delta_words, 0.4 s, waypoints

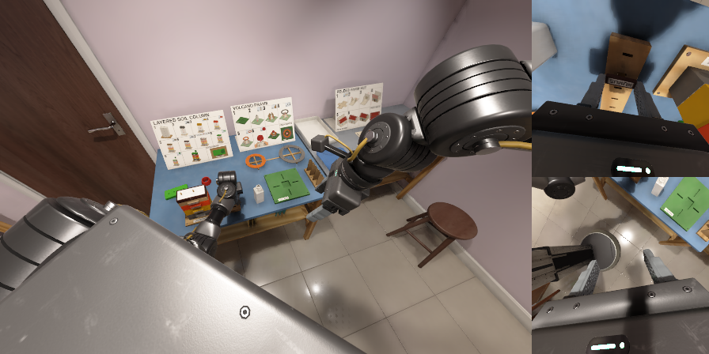R 121 358 224, -30 94 13, 39 0 92, 74. L -176 787 519, -7 98 20, -95 0 -30, 49. Base. Head 28 50. Camera 840, 0 77 64, 100 0 0

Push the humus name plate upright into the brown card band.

R right 0 L right 5 up 30 near 19 tipaway 6 cw 5 tipleft 1 close 1 B500500500
